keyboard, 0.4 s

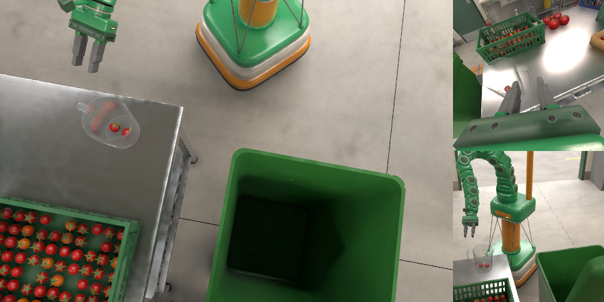R -343 805 360, -35 51 -78, -90 4 43, 35. Camera 983, 0 98 17, 100 0 0

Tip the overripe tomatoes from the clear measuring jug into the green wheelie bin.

> a3 f19 s3 k1 e1
